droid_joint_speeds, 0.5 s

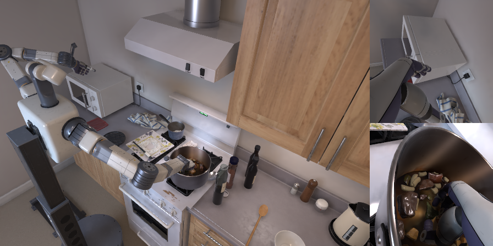R joints 37 74 -67 83 91 -25 -18, 517 -478 972, 0 0 -100, 96 30 0, 17, tips 18 24 106, 17 69 107, 6 44 67, -10 41 60, -21 40 54. L joints 3 120 23 136 -100 76 -14, 465 327 1430, 74 -29 -60, -12 -94 31, 96, tips 15 12 123, 21 -106 124, 4 -106 125, -13 -107 122, -28 -104 102. Torso joints 910. Base. Camera -294 -1100 2145, 62 49 -61, 64 -77 4

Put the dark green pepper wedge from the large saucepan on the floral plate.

[0.03, 0.06, 0.03, 0.07, -0.03, -0.06, 0.06, 0.85, 0.000, 0.000, 0.000, 0.000, 0.000, 0.000, 0.000, 0.000, 0.000, 0.000, 0.000, 0.000, 0.000, 0.000, 0.000, 0.00, 0.00, 0.00, 0.00, 0.00, 0.00, 0.00, 0.00, 0.000, 0.000, 0.000, 0.000, 0.000, 0.000, 0.000, 0.000, 0.000, 0.000, 0.000, 0.000, 0.000, 0.000, 0.000, 0.000, 0.000, 0.000, 0.000]
